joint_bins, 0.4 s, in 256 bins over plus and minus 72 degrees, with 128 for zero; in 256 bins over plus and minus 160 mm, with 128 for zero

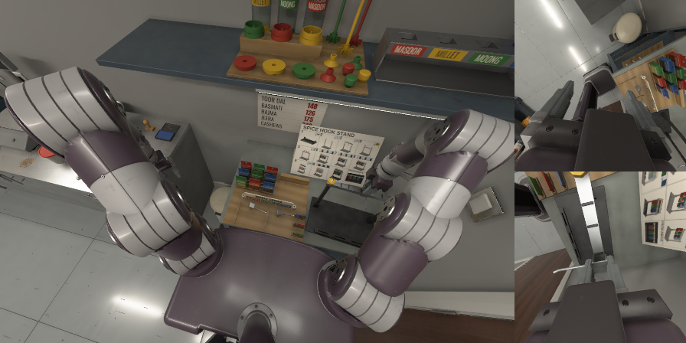R joints 21 48 -3 105 1 30 -106, 454 -337 297, 0 1 -100, 100 -9 0, 26. L joints 50 3 29 115 0 34 -1, 254 421 392, 0 1 -100, 76 -65 0, 94. Torso joints 970. Base. Camera 10 16 982, 52 13 -85, 24 -97 0

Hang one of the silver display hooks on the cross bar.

128 130 129 127 128 126 128 0 128 128 128 128 128 128 128 255 128 128 128 128
